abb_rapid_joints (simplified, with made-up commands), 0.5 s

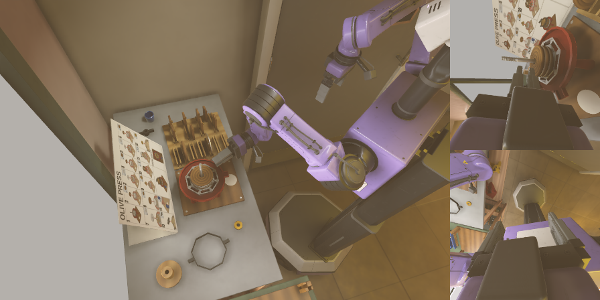R joints 156 14 78 107 4 -100 111, 260 40 432, 0 0 -100, 0 -100 0, 94. L joints 121 14 18 118 -63 -121 122, 434 380 164, 20 95 -22, -4 -21 -98, 13. Torso joints 799. Base. Camera 69 732 1085, 35 -38 -86, -71 -70 2
T_ROB_R: MoveAbsJ [156.2,14.1,78.1,106.5,4.3,-99.8,111.4], v10, fine, tool0;
T_ROB_R: g_MoveTo 94.0;
T_ROB_L: MoveAbsJ [120.8,13.6,18.1,117.5,-63.0,-121.3,121.6], v10, fine, tool0;
T_ROB_L: g_MoveTo 12.5;
Set_torso [798.7];
Set_base [0.0,0.0,0.0];

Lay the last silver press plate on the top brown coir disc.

T_ROB_R: MoveAbsJ [156.2,14.1,78.1,106.5,4.4,-99.9,111.4], v10, fine, tool0;
T_ROB_L: MoveAbsJ [123.0,25.5,25.4,116.9,-70.7,-115.0,105.6], v100, fine, tool0;
